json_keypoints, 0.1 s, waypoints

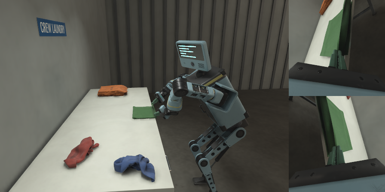R 504 -271 846, 72 52 -45, 53 0 85, 3. L 507 -2 841, 64 -64 -41, -54 1 -84, 3. Base. Camera 679 1553 1489, -5 -95 -29, -100 6 -2
{"right": {"points": [417.4, -333.8, 900.4, 498.3, -271.4, 836.5, 510.3, -271.5, 855.5]}, "left": {"points": [429.4, 75.3, 890.9, 500.5, -1.9, 831.6, 512.6, -2.1, 850.7]}, "base": [0.0, 0.0, 0.000]}

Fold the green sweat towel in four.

{"right": {"points": [427.8, -334.4, 921.1, 508.9, -272.0, 857.6, 519.7, -272.1, 874.4]}, "left": {"points": [440.0, 74.9, 911.7, 511.1, -2.4, 852.8, 522.0, -2.6, 869.5]}, "base": [0.6, 0.0, 0.000]}
